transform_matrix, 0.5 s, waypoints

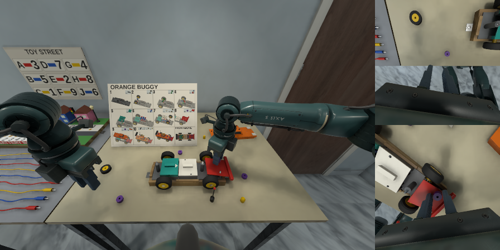R 432 -115 68, 0 0 -100, 79 -61 0, 26. L 300 260 128, 0 -1 -100, -22 -98 1, 25. Base. Head 0 35. Camera 117 0 442, 82 0 -57, 0 -100 0
right matrix: 0.608 0.794 -0.003 0.432 0.794 -0.608 -0.002 -0.115 -0.004 -0.001 -1.000 0.068; gripper: 0.026
left matrix: 0.976 -0.218 0.002 0.300 -0.218 -0.976 -0.006 0.260 0.003 0.005 -1.000 0.128; gripper: 0.025
base: 0.000 0.000 0.000
head: 0.001 0.610

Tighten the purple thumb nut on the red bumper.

right matrix: -0.514 0.858 -0.001 0.432 0.858 0.514 0.000 -0.115 0.001 -0.001 -1.000 0.067
left matrix: 0.976 -0.218 0.002 0.300 -0.218 -0.976 -0.006 0.259 0.003 0.005 -1.000 0.128
head: 0.004 0.610
